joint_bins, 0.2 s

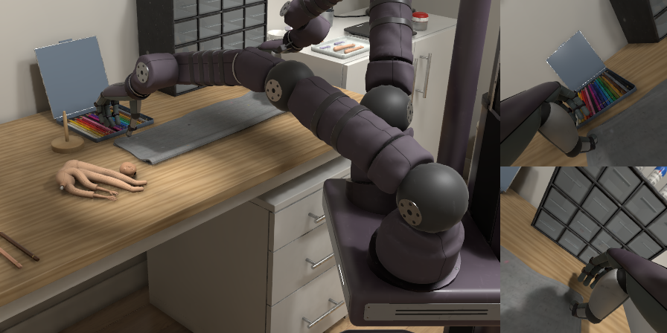R joints -61 -17 -120 101 14 4 -45, 296 -786 792, 19 -18 -97, 68 -69 26, 37, tips 15 16 140, 21 68 140, 4 68 140, -12 69 136, -27 72 121. L joints -53 83 -15 37 -4 24 8, 667 -415 793, 18 -18 -97, -68 68 -26, 37, tips 15 -16 139, 21 -68 141, 4 -68 141, -12 -69 136, -27 -72 121. Torso joints 349. Camera 395 1196 1469, -3 -90 -44, -100 2 2

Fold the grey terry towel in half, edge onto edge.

160 139 155 127 143 142 119 103 128 125 128 128 130 128 128 130 128 128 130 128 128 130 128 124 112 127 143 131 129 125 103 128 130 128 128 126 128 128 126 128 128 126 128 128 126 128 128
